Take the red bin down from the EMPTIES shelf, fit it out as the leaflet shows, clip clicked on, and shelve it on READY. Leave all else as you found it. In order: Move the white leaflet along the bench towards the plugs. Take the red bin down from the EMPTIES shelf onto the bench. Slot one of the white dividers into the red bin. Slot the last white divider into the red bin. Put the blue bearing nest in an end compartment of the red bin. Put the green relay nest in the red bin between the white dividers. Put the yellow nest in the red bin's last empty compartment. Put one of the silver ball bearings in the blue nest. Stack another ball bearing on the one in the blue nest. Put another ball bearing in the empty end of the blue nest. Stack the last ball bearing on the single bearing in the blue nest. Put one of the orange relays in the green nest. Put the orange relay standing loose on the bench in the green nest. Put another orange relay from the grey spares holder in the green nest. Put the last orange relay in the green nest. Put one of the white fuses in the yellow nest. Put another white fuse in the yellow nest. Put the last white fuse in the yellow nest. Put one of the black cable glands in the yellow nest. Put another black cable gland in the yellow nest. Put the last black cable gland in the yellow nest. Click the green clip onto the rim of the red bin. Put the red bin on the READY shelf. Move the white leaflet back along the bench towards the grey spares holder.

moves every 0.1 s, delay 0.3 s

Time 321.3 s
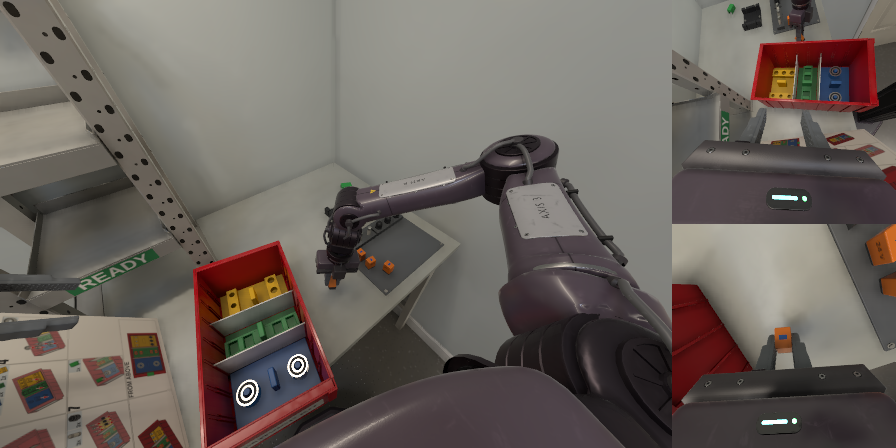C545 R496653340484599503597515518021e573550329 L404580289546577545546523414050e376551187 E476545

R503500504525490504500e528525486
R504502503521492504500e526523484
R504504502518494503500e520519487
R503505502514495502500e512515491
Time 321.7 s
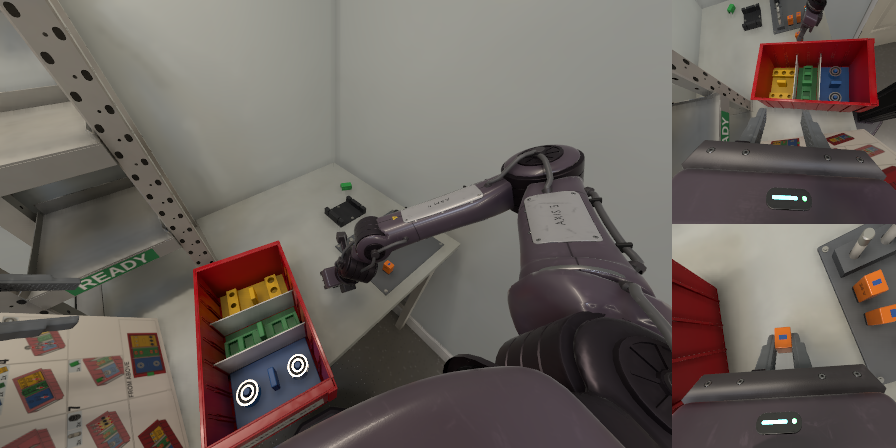C545 R498653342473587540591509540020e582554325 L404580289546577545546523414050e376551187 E476545

R503507502508497501500e503511496
R502509501e499509499
R500509500e498508500
R500507500e498507500
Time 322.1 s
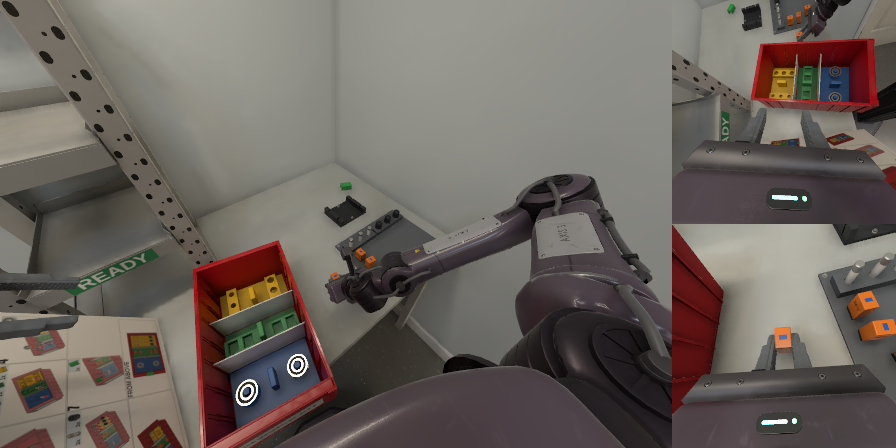C545 R499654344465573559586501550020e591562320 L404580289546577545546523414050e376551187 E476545

R501504499e500506499
R501502499e501506498
hold
hold
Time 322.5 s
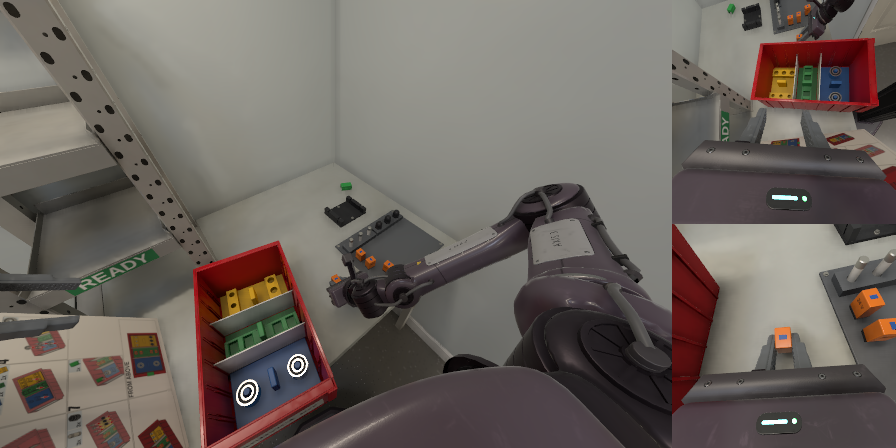C545 R499658344464571561586500551020e591566319 L404580289546577545546523414050e376551187 E476545

hold
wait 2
R500500499
hold
hold
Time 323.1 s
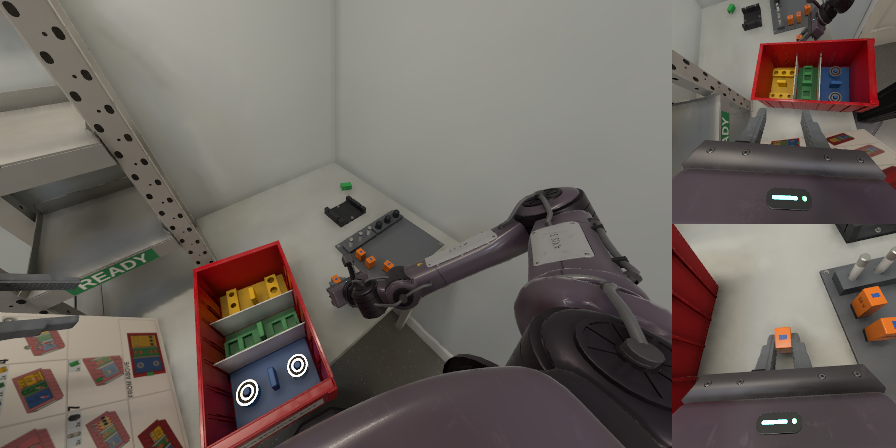C545 R499659344464571561586500551020e592567319 L404580289546577545546523414050e376551187 E476545

R501500499501500500521
hold
hold
hold
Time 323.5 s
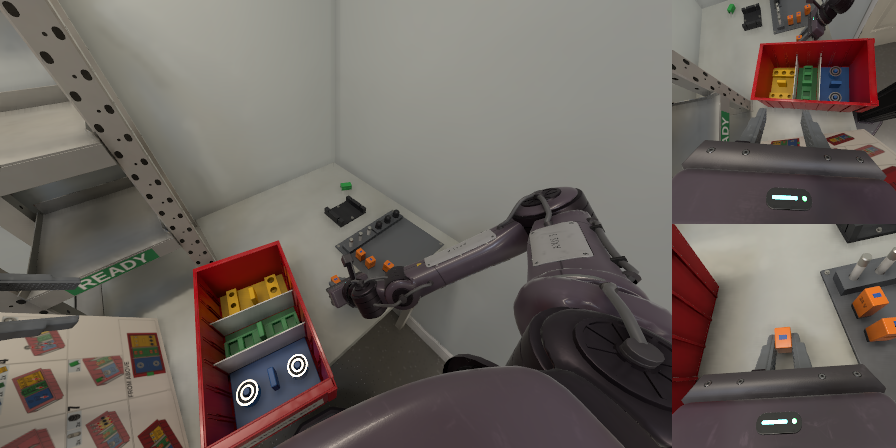C545 R499659344464571561586500551020e591567319 L404580289546577545546523414050e376551187 E476545

hold
hold
R502498499
R506490492e511500492
